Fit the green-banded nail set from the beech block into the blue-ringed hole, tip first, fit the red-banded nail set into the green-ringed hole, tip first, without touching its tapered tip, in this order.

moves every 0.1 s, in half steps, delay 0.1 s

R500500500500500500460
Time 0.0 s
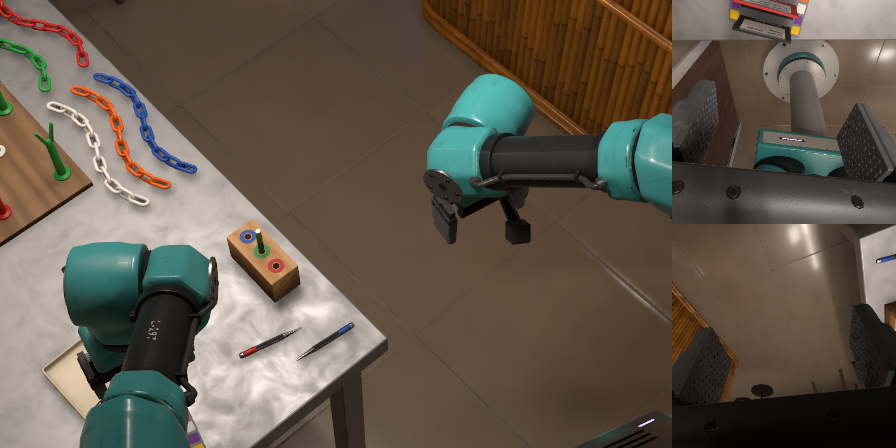C557 R534806447500600499412500452094 L432796391500600499588500548094

R488504503500506500460 L492500491
R466512507500516500460 L479500478
R436524514500530500460 L459500460
R404534524500544500460 L439500439
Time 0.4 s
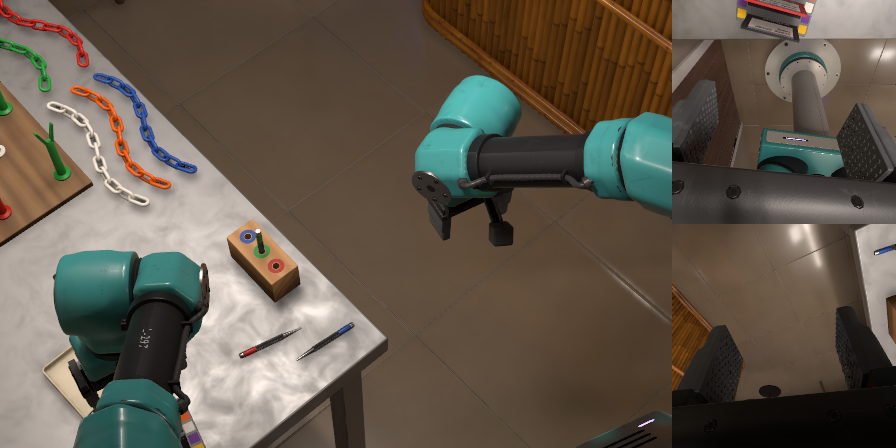C557 R528808448500600499408500460069 L429796388500600499588500548094

R382542526500554500465 L435500434
R379544526500556500500 L447500446
R380544527501556502500 L466500465
R378544527501558502500 L485500483
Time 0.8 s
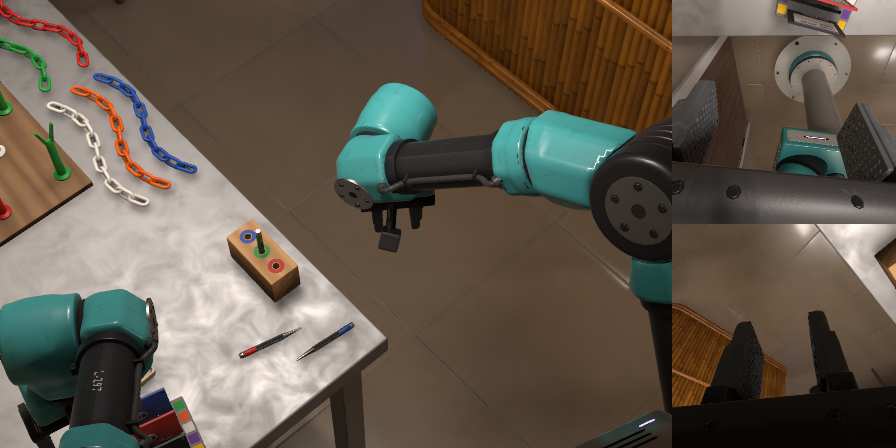C557 R504817454501600499400501499033 L416796376501600500588500548094

R379544528501558502500
R379544528501556502500
R380542527500556500500
R379544526500556500500
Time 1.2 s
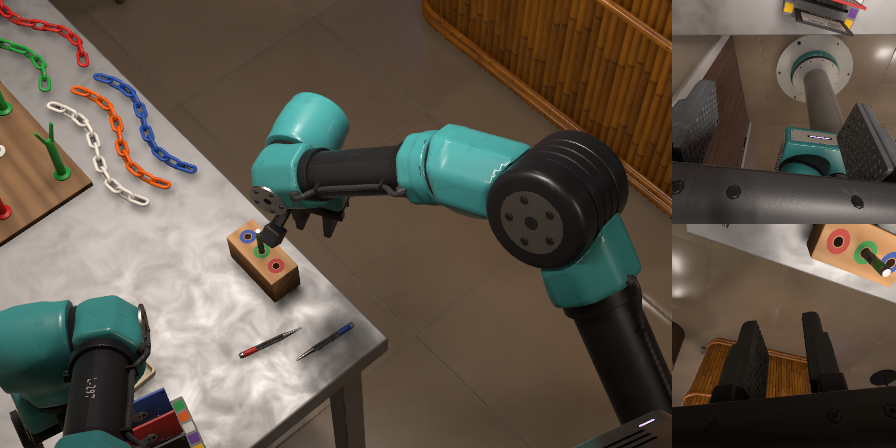C557 R477827460500600499409500541030 L415796374500600500588500548094

R399538523501546502500
R430524516503532501500
R461512510503520501500
R484506505501508502500
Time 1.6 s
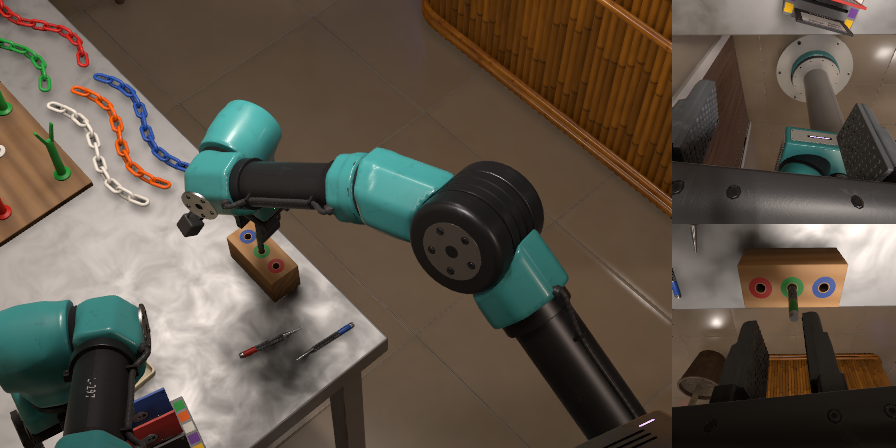C557 R458834464501600500426501567030 L415796374500600500588500548094

hold
hold
R500502500
R503516505
R505534508
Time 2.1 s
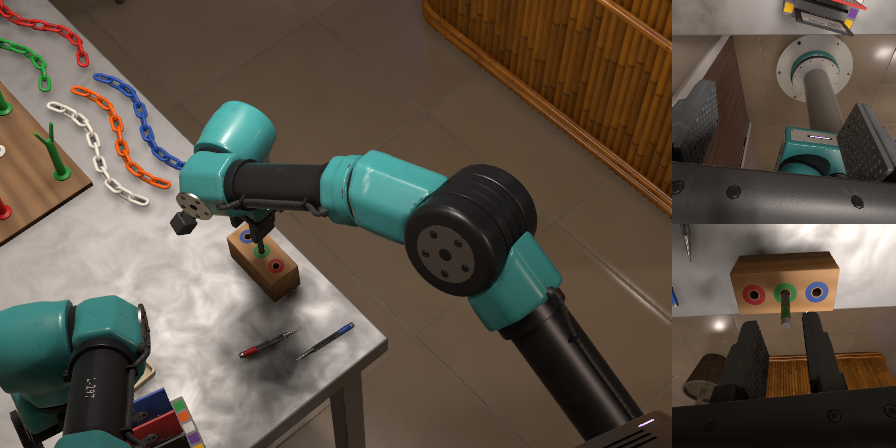C557 R457834464500600500427500568030 L415796374500600500588500548094

R505546508
R505550504500500500486
R501542502
R500528500
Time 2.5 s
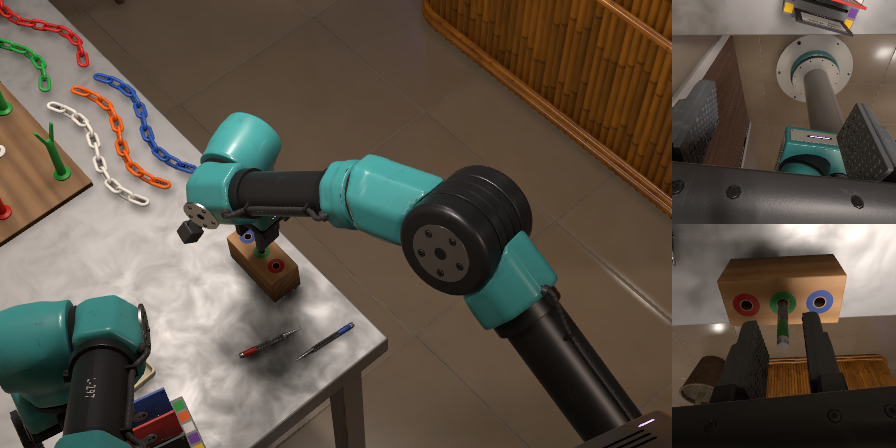C557 R458844466500600500427500568026 L415796374500600500588500548094

R500514500
hold
hold
R500500500500500500484
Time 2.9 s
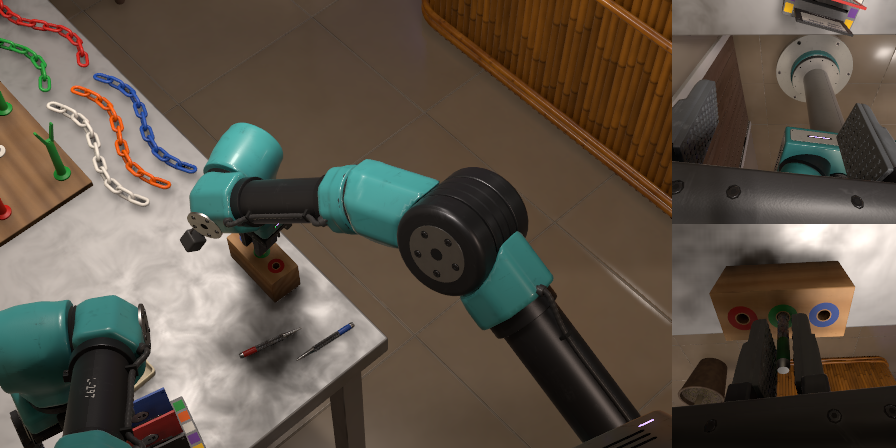C557 R458847466500600500427500568016 L415796374500600500588500548094

hold
hold
hold
hold
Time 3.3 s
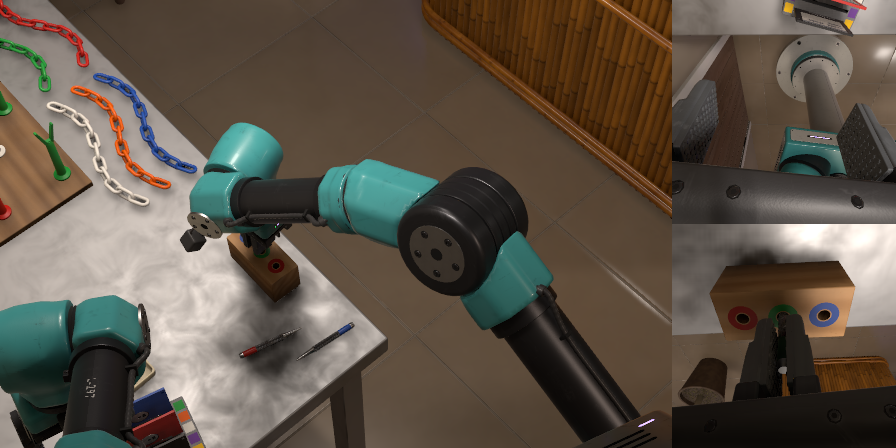C557 R458847466500600500427500568008 L415796374500600500588500548094

hold
R500476500
R502452499
R502434499
R498434501
